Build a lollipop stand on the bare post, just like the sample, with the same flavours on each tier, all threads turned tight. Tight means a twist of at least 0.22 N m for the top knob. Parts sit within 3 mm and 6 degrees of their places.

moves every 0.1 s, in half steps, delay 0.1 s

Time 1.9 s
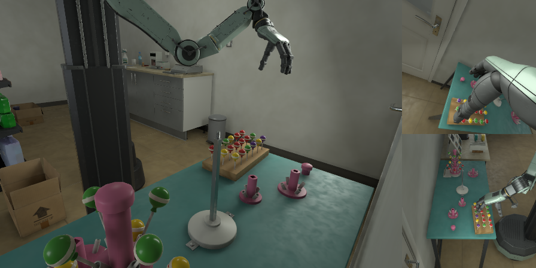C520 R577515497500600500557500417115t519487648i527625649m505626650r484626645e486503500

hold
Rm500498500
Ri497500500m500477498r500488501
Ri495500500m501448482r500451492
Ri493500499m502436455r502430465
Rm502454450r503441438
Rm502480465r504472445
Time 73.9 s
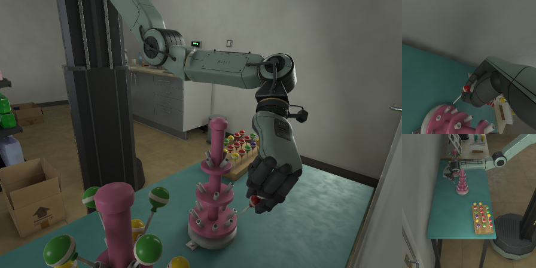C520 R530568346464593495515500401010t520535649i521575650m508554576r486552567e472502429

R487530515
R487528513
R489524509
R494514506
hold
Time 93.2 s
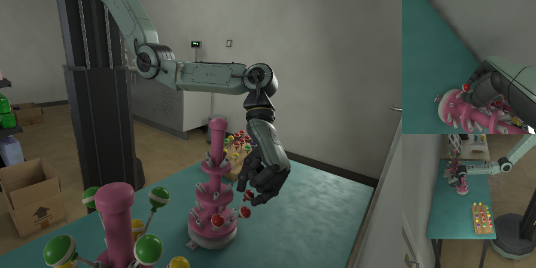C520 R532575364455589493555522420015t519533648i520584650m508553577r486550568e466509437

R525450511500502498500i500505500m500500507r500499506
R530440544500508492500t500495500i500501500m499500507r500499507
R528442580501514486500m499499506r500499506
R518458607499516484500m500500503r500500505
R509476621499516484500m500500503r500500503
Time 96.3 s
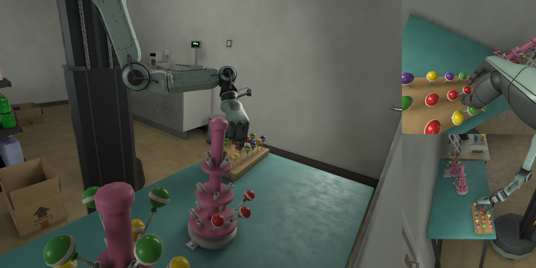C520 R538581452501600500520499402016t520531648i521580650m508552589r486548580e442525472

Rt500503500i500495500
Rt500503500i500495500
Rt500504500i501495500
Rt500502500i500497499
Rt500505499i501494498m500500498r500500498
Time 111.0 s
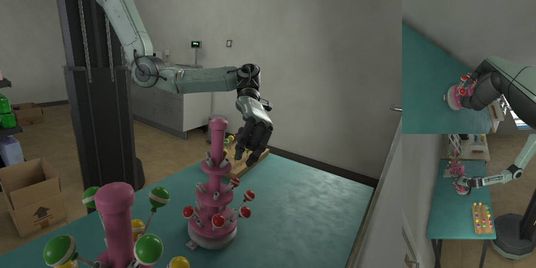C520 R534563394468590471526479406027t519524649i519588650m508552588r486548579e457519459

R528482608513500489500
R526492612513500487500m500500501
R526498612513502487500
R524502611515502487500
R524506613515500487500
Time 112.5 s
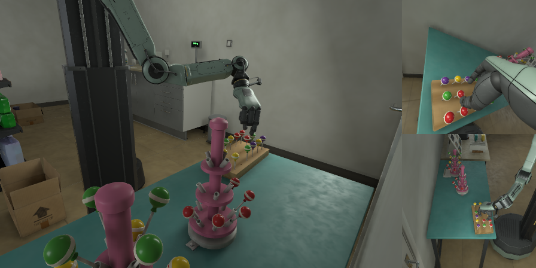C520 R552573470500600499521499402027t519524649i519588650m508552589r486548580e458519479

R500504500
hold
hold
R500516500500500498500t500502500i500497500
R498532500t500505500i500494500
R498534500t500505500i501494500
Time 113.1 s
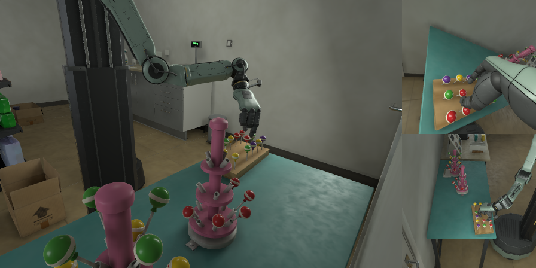C520 R552576470500600500521500402025t519525649i519587650m508552589r486548580e457519479

R500528500t500505500i501494500
R500518500t500504500i501494500
Rt500504500i500494500
Rt500504500i500494500
R498498500t500504500i501494500
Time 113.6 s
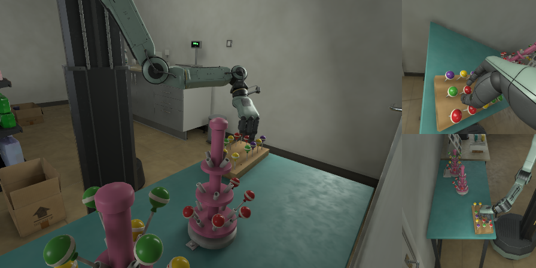C520 R552581470501600500521500402013t520532649i521578650m508552589r486548580e457519479

R498500500502500500500t500505500i501494500
R500500500t500502499i500497499
Rt500506498i500494498m500500498r500500498
R500496500t501510497i501490496m500500496r500500496
R500470500
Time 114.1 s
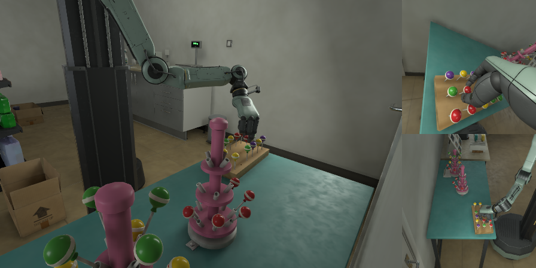C520 R552581470501600501521500402010t520534649i521574650m508552588r486548579e457519479

R496444496t501511497i502490497m500500496r500500496
R483434475502498496500t501511498m500500496r500500497
R471436450504496494500m500500496r500500497
R456444426506494492500m500500496r500501497
R441456403507494490500
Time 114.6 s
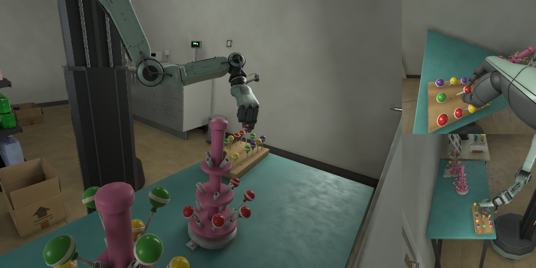C520 R548566463504600503523502403009t520535649i522574650m508553582r486548573e448523474

R434468392507496488500m500500496r500501497
R434476392505496488500
R434480394503496488500m500501497r500501497
R433484398503498488500
R437488402501498488500
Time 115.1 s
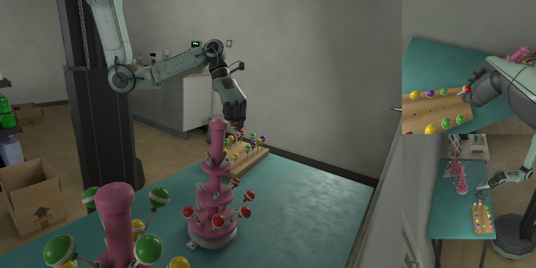C520 R530558434515598510528505404010t520535649i522574650m508553577r486550569e426527468

R441492407499498488500m500501499r500502499
R443496411499500488500
R444498417499500488500
R444500419499500488500
R446500419499500488500
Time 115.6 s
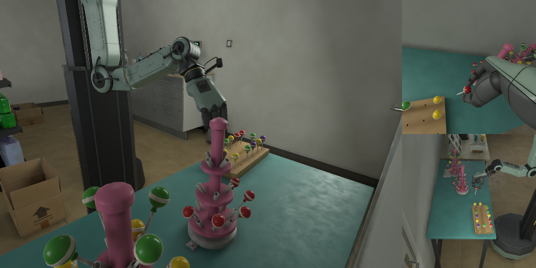C520 R514556409526596511530503405010t520535649i522574650m508555576r486552567e414528471

R446502421497500488500
R448506421497500488500
R448508421497500488500
R446510419495500488500
R444514417495500486500
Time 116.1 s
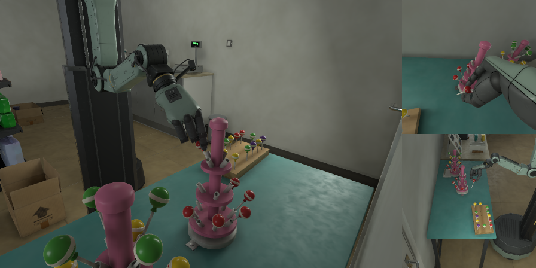C520 R500557386538592510532498405010t520535649i522574650m508555576r486552567e414528474

R443518415495500486500t502511497
R444522417495502486500
R454528425495502486500
R465530440495502490500
R482526463494502494500
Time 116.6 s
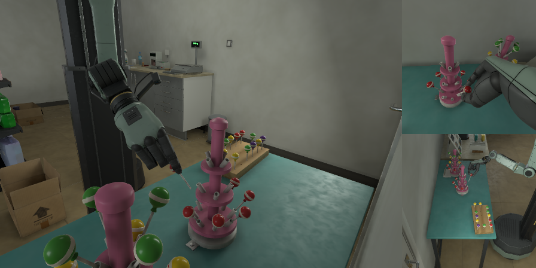C520 R486563364550586507531490405010t520535649i522574650m508555576r486552567e417528468

R497520484496500496500
R502512496
R502506500
hold
hold
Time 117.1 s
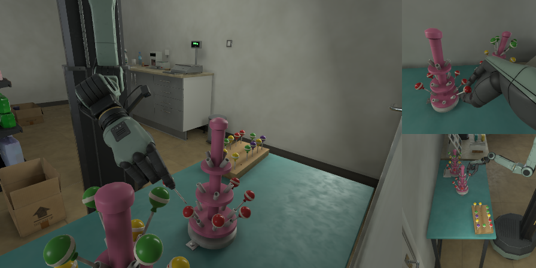C520 R485567360553585506531487406010t520535649i522574650m508555576r486552567e418528467

hold
R512512505498502506500
R524524507497502510500
R526530505
R520530503500500502500
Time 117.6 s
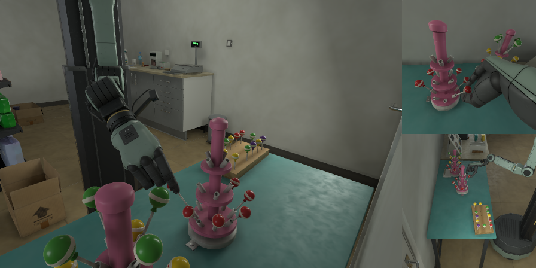C520 R488571361549587504530487406010t520535649i522574650m508555576r486552567e418528467

R516526501
R514520501
R508512500
R502504500
hold
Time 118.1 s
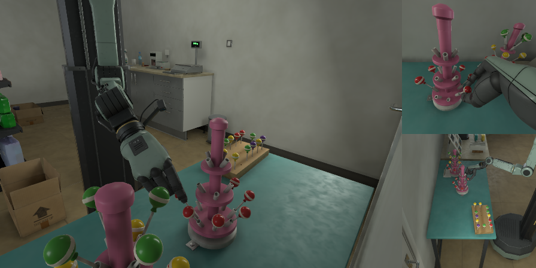C520 R491576362549587504531488406010t520535648i522574650m508555576r486552567e418528466

hold
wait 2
R502500500498496500500t501505499i500495499
R502502500496494500500t500499500i500499500
R500502500i500501500
hold
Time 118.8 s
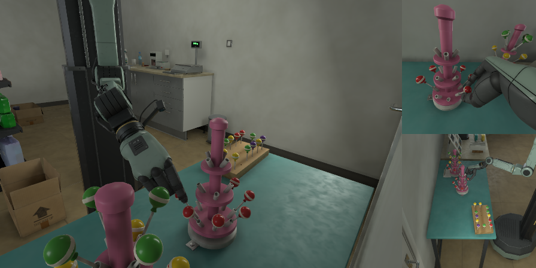C520 R491576362549587504533486407012t520533649i521575650m508555576r486552567e418528466

Rt500499500i500501500
Ri500501500
Rt500495500i499505500m500500501r500500501
R498496500t500492500i499510500m500501504r500498505
R488476499t500491500i499511500m500498508r500499506
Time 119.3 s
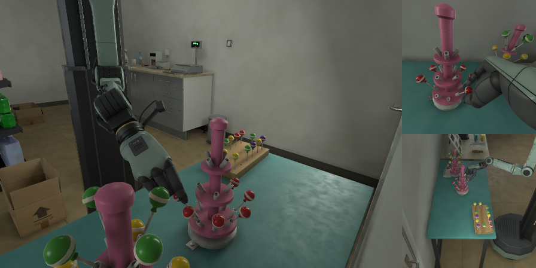C520 R491576362549587504533486407017t520530649i521579650m508555576r486552568e418528466

R480454507504500502500t500495500i499507500m500498510r500499506
R496450542512502509500m500498509r500499506
R522460579517504515500r500498505
R541474600519504515500r500498504
R550488609519504515500m500500501r500499503
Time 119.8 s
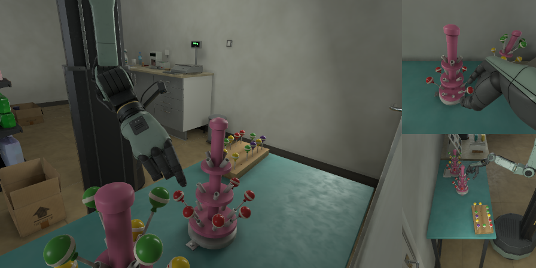C520 R492566374542590511531497405027t520524649i520588650m508552588r486549578e416528472

R554496607515502515500
R552498603513500515500m500500501
R551500599511500515500
R551502597509498513500
R551502597507498510500
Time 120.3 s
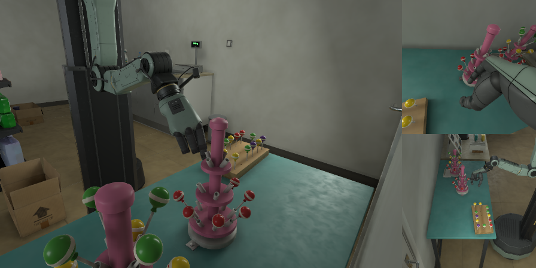C520 R505565403530593520528512405027t520524649i520588650m508552589r486548580e412527473

R551504595505498512500
R549504595503496512500
R549504595501496510500
R549504591499496510500
R549506593497496510500
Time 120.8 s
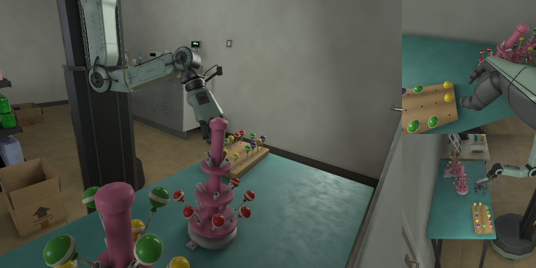C520 R518566429519596522528516405027t520524649i520588650m508552589r486548580e416528470

R549506597495496512500
R549506599493496512500
R551508599491494510500
R553510601489494509500
R552512605485494511500
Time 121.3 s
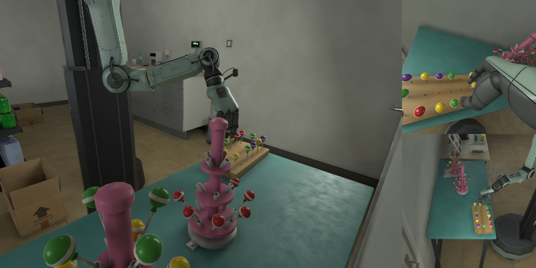C520 R532568456508599515530512405027t520524649i520588650m508552589r486548580e432527471

R547514599485494511500
R540516582486496507500
R529518558490496505500
R514516533494496504500
R505512514
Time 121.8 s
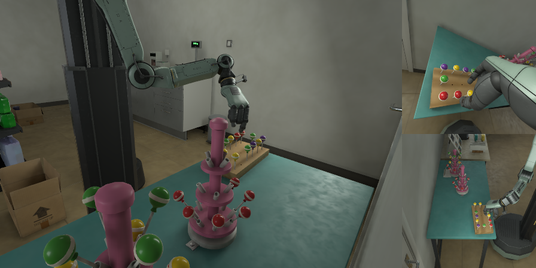C520 R542573477500600501533501406027t520524649i520588650m508552589r486548580e446523479

R502506504500500500500
hold
hold
R500516500t500501500i500497500
R500532500t500505500i500494500
